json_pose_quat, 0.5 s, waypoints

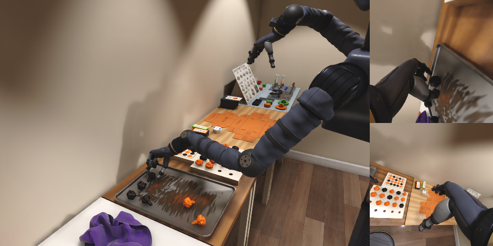R 440 34 476, 0 0 -100, 100 0 0, 96, tips 15 -12 123, 21 106 124, 4 106 125, -13 107 122, -28 104 102. L 604 506 33, -12 63 -77, -98 -18 1, 30, tips 15 -16 124, 15 -78 125, 6 -44 74, -10 -40 66, -21 -39 59. Base. Camera -187 1017 673, 69 -60 -40, -66 -75 1
{"right": {"position": [0.440, 0.034, 0.476], "rotation": [0.000, -0.707, -0.707, 0.000], "gripper": 0.096, "thumb": [0.015, -0.012, 0.123], "index": [0.021, 0.106, 0.124], "middle": [0.004, 0.106, 0.125], "ring": [-0.013, 0.107, 0.122], "little": [-0.028, 0.104, 0.102]}, "left": {"position": [0.604, 0.506, 0.033], "rotation": [0.216, -0.721, 0.604, 0.262], "gripper": 0.030, "thumb": [0.015, -0.016, 0.124], "index": [0.015, -0.078, 0.125], "middle": [0.006, -0.044, 0.074], "ring": [-0.010, -0.040, 0.066], "little": [-0.021, -0.039, 0.059]}, "base": [0.000, 0.000, 0.000]}

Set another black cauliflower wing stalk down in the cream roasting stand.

{"left": {"position": [0.603, 0.506, 0.025], "rotation": [0.217, -0.720, 0.605, 0.261], "gripper": 0.006, "thumb": [0.016, -0.026, 0.123], "index": [0.016, -0.066, 0.125], "middle": [0.006, -0.044, 0.072], "ring": [-0.010, -0.040, 0.064], "little": [-0.021, -0.039, 0.057]}}
